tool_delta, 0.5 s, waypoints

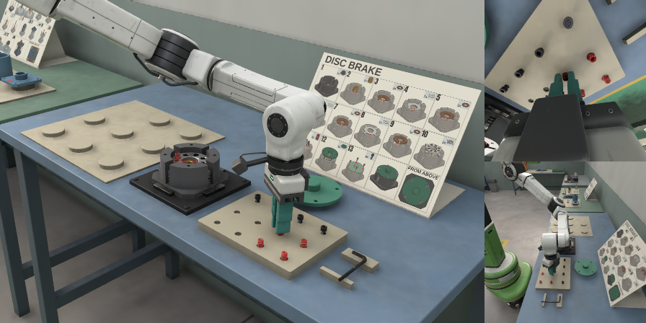R 94 603 970, 0 100 0, 28 0 -96, 13. Base. Camera 641, 1 43 90, 100 -3 0

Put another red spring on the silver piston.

R500500484500500500487 B500500500
